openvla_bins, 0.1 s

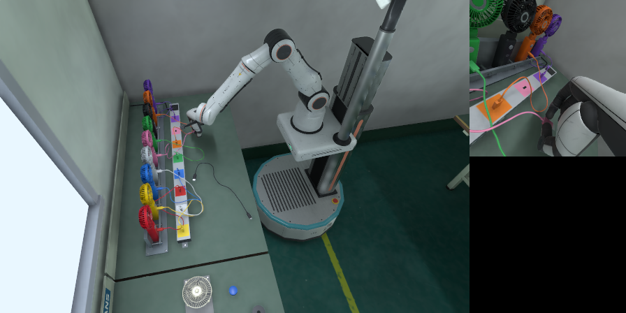R -210 -133 1514, -4 58 82, -42 -75 51, 1, tips 24 50 155, 26 81 157, 9 62 93, -14 59 83, -31 58 76. Base. Camera 1137, -1 -64 -77

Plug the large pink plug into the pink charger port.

121 131 126 126 132 141 1 128 128 128 128 128 128 128 128 128 128 128 128 128 128 128 128 128 128
